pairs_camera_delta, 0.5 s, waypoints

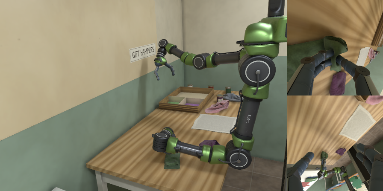R 163 -145 1677, 33 94 -13, 94 -32 7, 100, tips 0 -59 146, 12 57 147, -12 58 147. L 161 272 1305, 29 49 82, 20 -87 45, 1, tips 0 7 145, 12 -10 148, -12 -11 146. Base. Camera 1500, -8 -95 -29

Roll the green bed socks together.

R: position x=+0 y=+0 z=+1 grip=+1 thumb thumb_x=+0 thumb_y=+0 thumb_z=+0 index index_x=+0 index_y=+0 index_z=+0 middle middle_x=+0 middle_y=+0 middle_z=+0 | L: position x=-4 y=+26 z=+0 rotation rx=-10.4 ry=-5.5 rz=+1.4 grip=-1 thumb thumb_x=+0 thumb_y=-21 thumb_z=-12 index index_x=+0 index_y=+20 index_z=-9 middle middle_x=+0 middle_y=+15 middle_z=-6 | base forward=-1 left=+0 turn_left=+0.0
